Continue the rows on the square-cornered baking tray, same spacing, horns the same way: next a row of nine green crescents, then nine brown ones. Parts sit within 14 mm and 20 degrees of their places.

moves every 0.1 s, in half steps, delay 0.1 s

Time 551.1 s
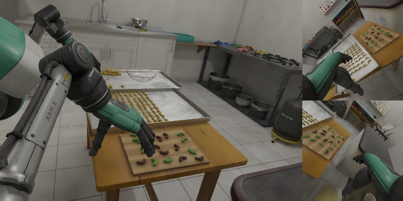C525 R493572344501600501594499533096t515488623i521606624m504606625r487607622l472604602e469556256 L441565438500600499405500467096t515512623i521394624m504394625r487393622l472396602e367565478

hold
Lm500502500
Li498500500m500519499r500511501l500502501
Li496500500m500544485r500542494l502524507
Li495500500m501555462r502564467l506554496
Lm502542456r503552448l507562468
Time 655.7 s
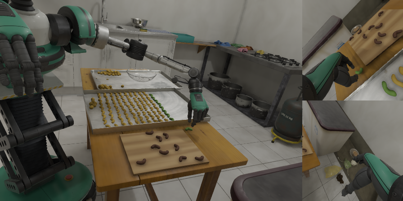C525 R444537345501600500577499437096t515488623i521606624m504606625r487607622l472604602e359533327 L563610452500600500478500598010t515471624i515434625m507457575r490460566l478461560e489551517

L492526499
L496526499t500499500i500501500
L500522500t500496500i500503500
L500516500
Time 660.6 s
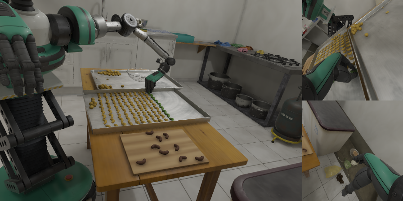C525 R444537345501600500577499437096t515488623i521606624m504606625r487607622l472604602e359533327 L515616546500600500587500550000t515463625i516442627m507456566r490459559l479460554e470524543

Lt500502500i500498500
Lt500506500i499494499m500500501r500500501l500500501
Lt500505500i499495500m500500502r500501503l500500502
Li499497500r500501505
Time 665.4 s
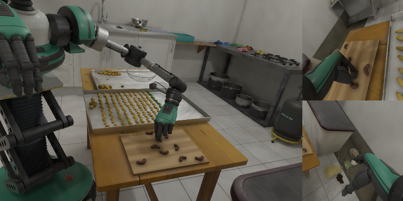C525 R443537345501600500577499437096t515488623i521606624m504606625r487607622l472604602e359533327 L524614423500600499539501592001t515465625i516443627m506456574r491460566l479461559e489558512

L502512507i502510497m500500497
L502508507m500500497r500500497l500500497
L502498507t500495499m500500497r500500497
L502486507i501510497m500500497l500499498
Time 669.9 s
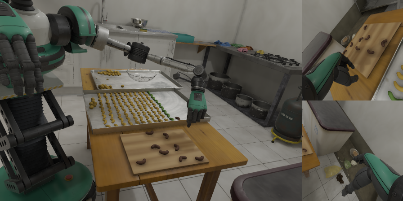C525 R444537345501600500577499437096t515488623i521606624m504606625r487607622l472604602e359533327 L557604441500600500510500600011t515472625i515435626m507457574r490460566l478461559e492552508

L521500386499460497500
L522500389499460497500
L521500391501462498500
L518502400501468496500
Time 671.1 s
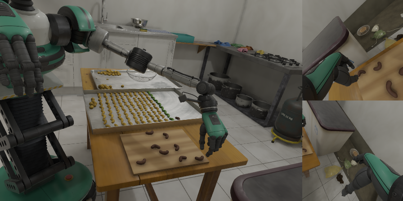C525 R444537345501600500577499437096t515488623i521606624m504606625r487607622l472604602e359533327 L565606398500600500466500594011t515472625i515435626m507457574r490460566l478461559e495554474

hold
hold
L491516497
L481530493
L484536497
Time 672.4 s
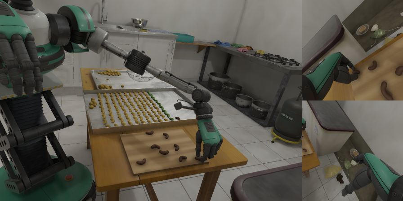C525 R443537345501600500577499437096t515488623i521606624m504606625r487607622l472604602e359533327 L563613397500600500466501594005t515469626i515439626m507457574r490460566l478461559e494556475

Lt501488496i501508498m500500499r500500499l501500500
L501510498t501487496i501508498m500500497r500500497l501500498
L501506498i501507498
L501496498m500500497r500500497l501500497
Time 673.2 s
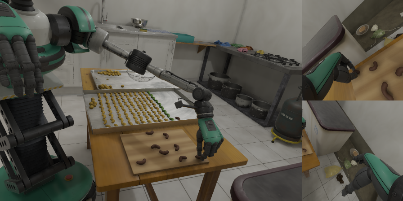C525 R444537345501600500577499437096t515488623i521606624m504606625r487607622l472604602e359533327 L563612397500600500466500594000t515464625i516443626m507456570r490460562l479461556e494555476

hold
Li501506498r500499500
Lt501493498m500500501
L500498500
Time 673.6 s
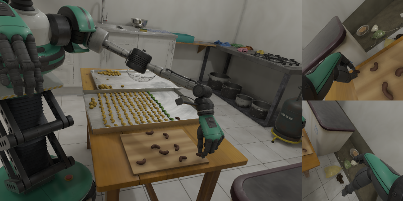C525 R444537345501600500577499437096t515488623i521606624m504606625r487607622l472604602e359533327 L563609397500600500466500594000t515464625i516443626m507456567r490459560l479460554e495555476

L498488506500498500500
L497474514500492500500
L497468533500482500500
L492476552500470500500
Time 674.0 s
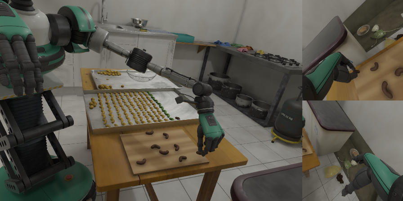C525 R444537345501600500577499437096t515488623i521606624m504606625r487607622l472604602e359533327 L563607399500600500464500593000t515464625i516443626m507456568r490459560l479460554e495554479

L489488566500464500500
L486496571500460500500
L486498571500460500500
L487498572500458500500t500493498i501507498
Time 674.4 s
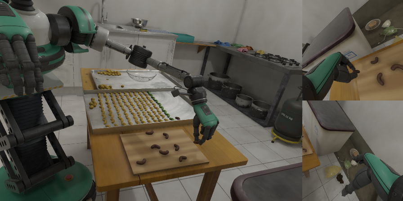C525 R444537345501600500577499437096t515488623i521606624m504606625r487607622l472604602e359533327 L560603411500600500443500582000t515464625i516443626m507456568r490459560l479460554e495554496

L487498572500458500500i501508498m500500499e486478569
L487498572500458500500t500492498r500500499
L487498572500460500500m500500498
L487500572499460502500
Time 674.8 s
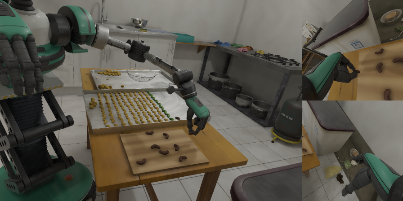C525 R444537345501600500577499437096t515488623i521606624m504606625r487607622l472604602e359533327 L558603425501600500422501562000t515464625i516443626m507456568r490459560l479460554e492550511

L487498572499460502500
L487498572500458500500
L487500572500458500500
L487500572500458500500
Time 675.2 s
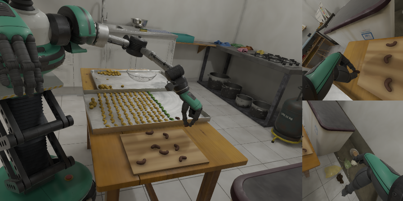C525 R444537345501600500577499437096t515488623i521606624m504606625r487607622l472604602e359533327 L555603440500600500407501538000t515464625i516443626m507456566r490459560l479460554e488546522

L487498572500460500500
L487498572502460501500
L489498573502460501500
L487500572499458502500
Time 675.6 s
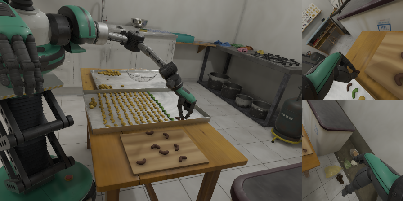C525 R444537345501600500577499437096t515488623i521606624m504606625r487607622l472604602e359533327 L552603455501600500400501510000t515464625i516443626m507456566r490459560l479460554e483541529

L487498572500458500500
L487498572500460500500
L487504572502462501500
L488512570502462501500t501493498
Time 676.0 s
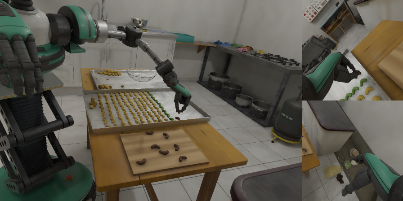C525 R444537345501600500577499437096t515488623i521606624m504606625r487607622l472604602e359533327 L550603469501600499402501481000t515464625i516443626m507456566r490459560l479460554e479536535

L489528555502472501500i501506498m500500501
L492546535500486500500
L496554518
L498546506r500500501l500500501
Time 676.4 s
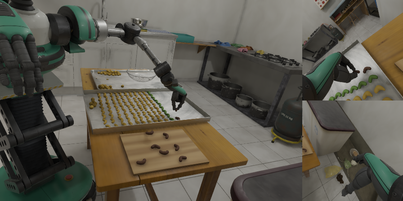C525 R444537345501600500577499437096t515488623i521606624m504606625r487607622l472604602e359533327 L548607480501600500407501462000t515464625i516443626m507456567r490459560l479460554e477534537

L499530502t500497499i500503499
L500516500t500501500i500501500r500500499l500500499
L500506500500500500500i500499500r500500499l500500499
Lt500501500i500498500
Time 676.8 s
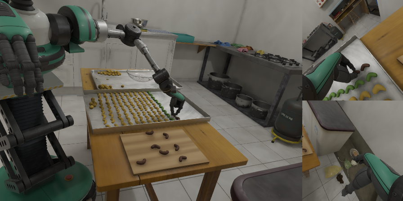C525 R444537345501600500577499437096t515488623i521606624m504606625r487607622l472604602e359533327 L547616481500600500408500462000t515465625i516443626m507456567r490459560l478460555e478536537

L502498501t500502500i500498500
Lt500503500i499497500
Lt500507499i499494499m500500502r500500502l500500502
Lt500504499i499496499r500501504l501501504
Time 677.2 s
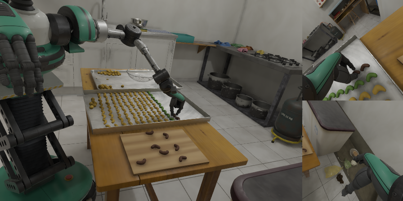C525 R444537345501600500577499437096t515488623i521606624m504606625r487607622l472604602e359533327 L548616481500600500408500462003t515467626i516441626m507456567r490459559l478460554e478536536

Lr500501504
L500496500i500498500m499500502r500500504l501501503
L500476500t501501500i500498500m499500502r500500502l500500502
L500452494r500500502l500500502
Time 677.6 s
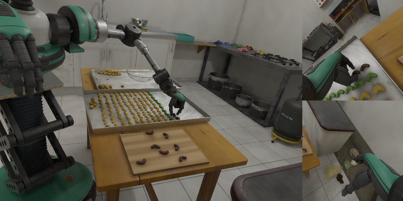C525 R444537345501600500577499437096t515488623i521606624m504606625r487607622l472604602e359533327 L548616481500600500408500462009t515471625i515437625m507456570r490460564l479461558e478536536

L496438463500506500500t500501500m500500502
L494442428500512500500m500500502
L492462397500516500500m500500502
L490484384500518500500m500500502
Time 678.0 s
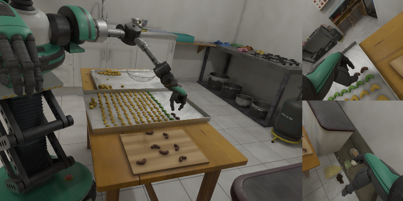C525 R444537345501600500577499437096t515488623i521606624m504606625r487607622l472604602e359533327 L547605474501600500406500465011t515472625i515435625m506456572r490460566l479461560e479536536

L489498380500520500500e542550434
L489502380500520500500
L490500378500520500500
L487500379500518500500
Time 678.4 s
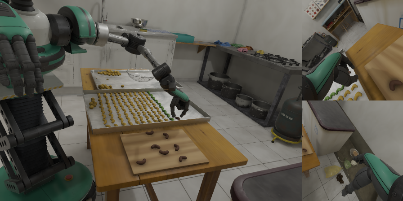C525 R444537345501600500577499437096t515488623i521606624m504606625r487607622l472604602e359533327 L545604454500600500403500476011t515472625i515435625m506456574r490460566l479461560e487546523

L489498382500516500500
L489500388500514500500
L490504401498510499500
L493510419
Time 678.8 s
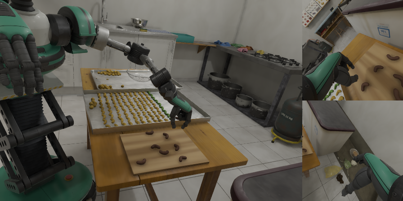C525 R444537345501600500577499437096t515488623i521606624m504606625r487607622l472604602e359533327 L543603427500600500401500490011t515472625i515435625m506456574r490460566l479461560e492554506

L495514447e505510451
L496516469
L498512489
L499508497500500500500
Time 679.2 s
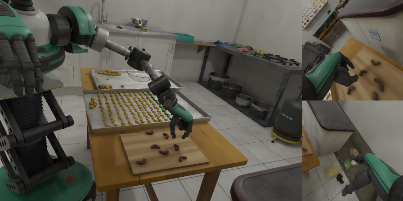C525 R444537345501600500577499437096t515488623i521606624m504606625r487607622l472604602e359533327 L543606415500600500400500492011t515472625i515435625m506456574r490460566l479461560e494557495

hold
L500500500
hold
hold
L500516489
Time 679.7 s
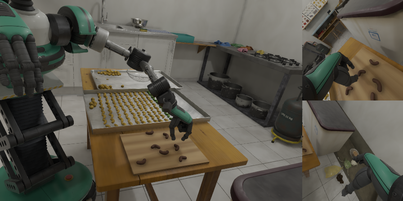C525 R444537345501600500577499437096t515488623i521606624m504606625r487607622l472604602e359533327 L542607414500600500400500492011t515472625i515435625m506456574r490460566l479461560e494558494

L500532481
L499538485
L499530496t500497500i500502500
L500520500t500494500i500504500
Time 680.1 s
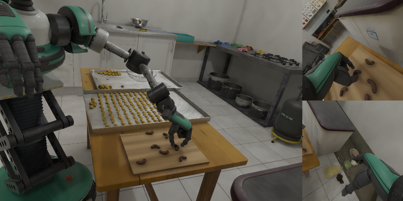C525 R444537345501600500577499437096t515488623i521606624m504606625r487607622l472604602e359533327 L542612411500600500400500492011t515472625i515435625m506456574r490460566l479461560e493560491

L500514500
L500510500t500494500i500504500
Lt501493499i500504500
L501512503t501493499i500504500
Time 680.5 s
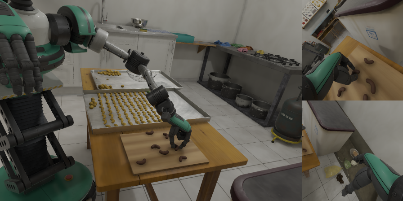C525 R443537345501600500577499437096t515488623i521606624m504606625r487607622l472604602e359533327 L542614411500600499400500492006t514468625i515439625m506456574r490460566l479461560e493561491

Lt501492499i500505500
Li501505500
Lt501492499
L503510503t502493498i501503499
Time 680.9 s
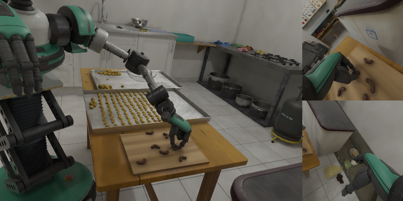C525 R443537345501600500577499437096t515488623i521606624m504606625r487607622l472604602e359533327 L542614411500600499400500492002t514467626i516443626m506456574r490460566l479461560e493561491

L503506503t502490497i501506498m500500497r500500498l500500498
L503496503r500500497
L503484503t502489497i501506498m500500497l501500497
L502472501m500500497r500500497
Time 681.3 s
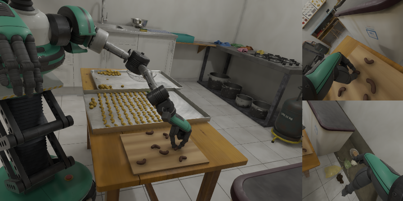C525 R444537345501600500577499437096t515488623i521606624m504606625r487607622l472604602e359533327 L543614411499600500400499492000t514465625i516444626m506456572r490460564l479461558e493561491

L500470500t501493498i501505498m500500497r500500497l500500498
Lm500500497r500499498l500499498
hold
L500500500
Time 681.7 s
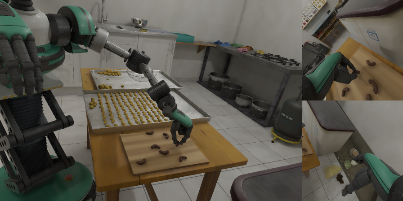C525 R444537345501600500577499437096t515488623i521606624m504606625r487607622l472604602e359533327 L543610411500600500400500492000t515465625i517443626m506456568r491459561l479460555e493559492

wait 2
L498482516500498500500
L499468538500494500500
L502468573500488500500e500474559
L503482601500482500500e494472578
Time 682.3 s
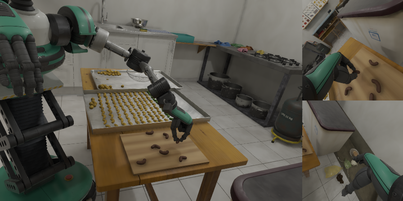C525 R444537345501600500577499437096t515488623i521606624m504606625r487607622l472604602e359533327 L543607413500600500400500491000t515464625i517443626m506456568r491459561l479460555e493558495

L503492618500480500500e487470591
L504498620500480500500
L504500622501480503500i500507498
L504500620501478503500t500493498
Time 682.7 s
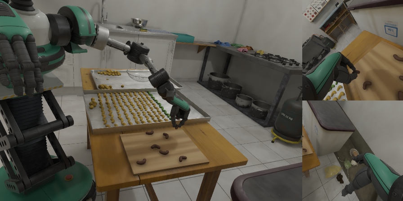C525 R444537345501600500577499437096t515488623i521606624m504606625r487607622l472604602e359533327 L543604436501600500403501477000t515464625i517443626m506456568r491459561l479460555e491552512

L502500621500478500500i501508498r499499499l500500499
L502500621500480500500i501506498m500500499
L504498622500480500500t501494499
L504500620502480501500m500500501
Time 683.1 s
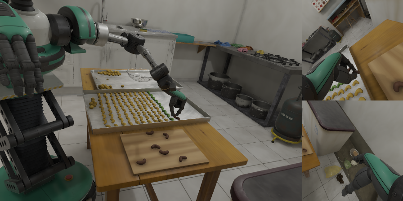C525 R444537345501600500577499437096t515488623i521606624m504606625r487607622l472604602e359533327 L543604461501600500407500463000t514464625i516444626m506456568r490458560l479460554e484543529

L503504618502486501500m500500501l500500501
L502512609t501493498r500500501
L501532581
L500550549
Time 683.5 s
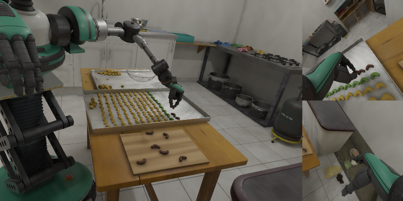C525 R444537345501600500577499437096t515488623i521606624m504606625r487607622l472604602e359533327 L544605484501600500411501454000t514465625i516444625m506456568r490458560l478460555e475531540

L499550521
L500538506t501495499i501504499
L498522499t500498500i500501500
L498510499t500501500i500499500
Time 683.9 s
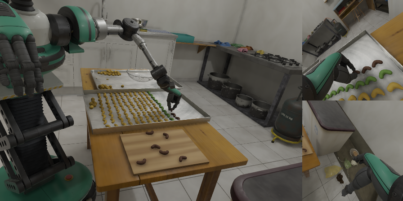C525 R444537345501600500577499437096t515488623i521606624m504606625r487607622l472604602e359533327 L544615491500600500411500454000t514465625i516444625m506456568r490458561l478460555e474530540

L502502501t500501500i500499500
Lt500502500i500498500
L502500501t500502500i499498500
Lt500506499i499495499m500500501r500500501l500500501
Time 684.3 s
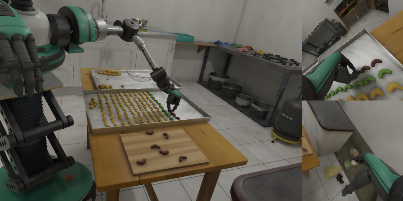C525 R444537345501600500577499437096t515488623i521606624m504606625r487607622l472604602e359533327 L544616491500600500411500454002t514466625i516442626m506456568r490458561l478460555e475531540

Lt501504499m500500502r500500502l500500502
Lt501502499i500496500m500500502
Lm500500502r500500502l500500502
L500486500t500501500i499497500m500500502r500500502
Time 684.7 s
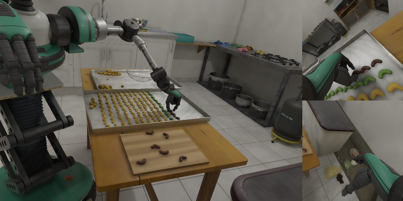C525 R444537345501600500577499437096t515488623i521606624m504606625r487607622l472604602e359533327 L544616491500600500411500454009t515471624i516438625m506456570r490458562l478460557e475531540

L500462500m500500502
L500444489500506500500m500500502r500500502l501500501
L496442469500520500500m500500502r500501501
L493456449499532502500r500501501
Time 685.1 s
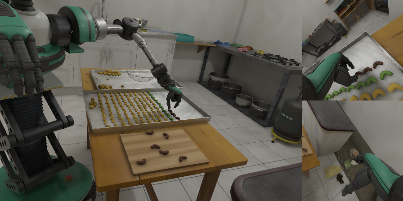C525 R444537345501600500577499437096t515488623i521606624m504606625r487607622l472604602e359533327 L544610490501600500411501455010t515471624i515435625m506456572r490459564l478460558e473528541

L490478437499538502500r500501501l500501501
L491494435500540500500
L492500433500542500500
L491500435500542500500
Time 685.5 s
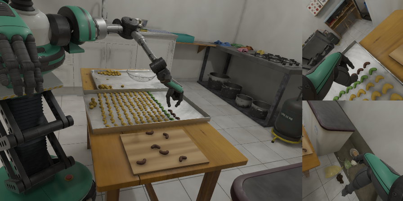C525 R444537345501600500577499437096t515488623i521606624m504606625r487607622l472604602e359533327 L543604479500600500402500478011t515471624i515435625m507456574r490460566l478461559e474528541

L489500435500542500500l501500500
L490500437498542499500
L491500435497542501500
L491498435499542502500
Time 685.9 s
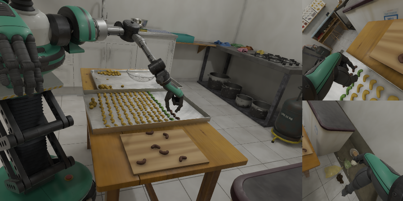C525 R444537345501600500577499437096t515488623i521606624m504606625r487607622l472604602e359533327 L541604465500600500400500508011t515471624i515435625m507456574r490460566l479461559e476531539

L490498433500542500500
L491500435500542500500
L491500435498540499500
L491500435498540499500
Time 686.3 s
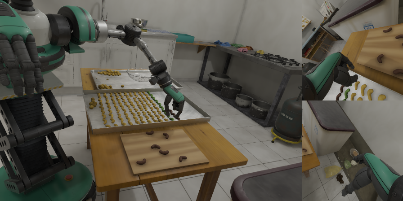C525 R444537345501600500577499437096t515488623i521606624m504606625r487607622l472604602e359533327 L539604454500600501406500534011t515471624i515435625m507456574r490460566l479461559e479536535

L488500437500542500500e520518473
L489500435500542500500e521520471
L491498435498542499500
L490502437499540502500
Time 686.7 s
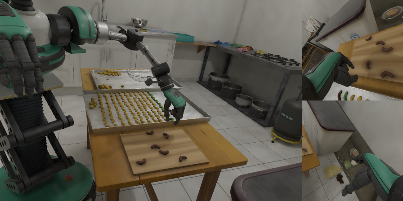C525 R444537345501600500577499437096t515488623i521606624m504606625r487607622l472604602e359533327 L537604441500600501420500559011t515472624i515435625m507456574r490460566l479461559e483541530

L493498436500540500500
L491498435500542500500
L489500435500542500500
L489500435500542500500
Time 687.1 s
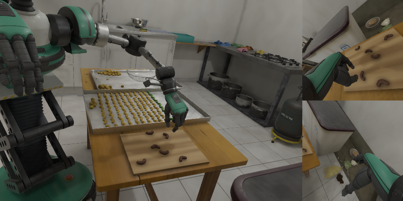C525 R444537345501600500577499437096t515488623i521606624m504606625r487607622l472604602e359533327 L536604426500600500443500582011t515472624i515435625m507456574r490460566l479461559e487547522

L489502435500542500500
L491500435498542499500
L490500437500540500500
L490500444500536500500
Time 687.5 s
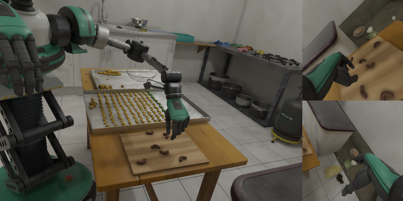C525 R444537345501600500577499437096t515488623i521606624m504606625r487607622l472604602e359533327 L534604413500600500469500595011t515472624i515435625m507456574r490460566l479461559e491552511

L492502451500530500500
L494506464498522499500
L496508475
L498510487
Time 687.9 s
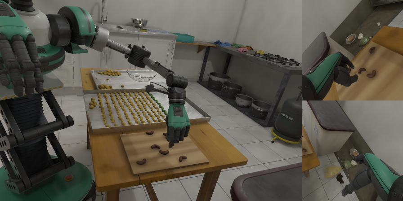C525 R444537345501600500577499437096t515488623i521606624m504606625r487607622l472604602e359533327 L532605403500600500489500599011t515472624i515435625m507456574r490460566l479461559e494555500

hold
L500504500
hold
hold
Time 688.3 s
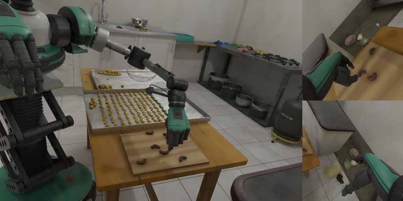C525 R444537345501600500577499437096t515488623i521606624m504606625r487607622l472604602e359533327 L532606401500600500492500600011t515472624i515435625m507456574r490460566l479461559e494556499

hold
L489514500
L480530502
L482536502
L492530499t500497500i500501500
